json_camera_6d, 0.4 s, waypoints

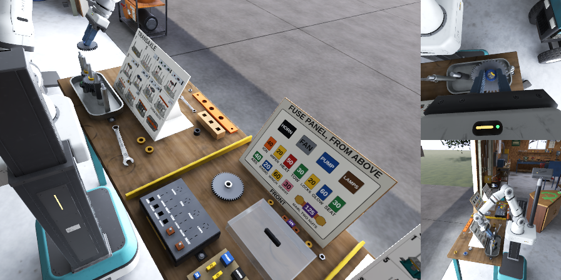R -507 -409 1056, -58 75 32, -55 -65 53, 25. Base. Camera 774, 13 -69 -71
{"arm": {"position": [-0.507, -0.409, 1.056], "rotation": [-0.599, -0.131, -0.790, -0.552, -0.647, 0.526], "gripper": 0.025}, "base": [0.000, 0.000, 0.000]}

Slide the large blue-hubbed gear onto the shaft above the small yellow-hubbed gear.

{"arm": {"position": [-0.534, -0.387, 1.070], "rotation": [-0.578, -0.114, -0.808, -0.581, -0.638, 0.505], "gripper": 0.000}, "base": [0.000, 0.000, 0.000]}
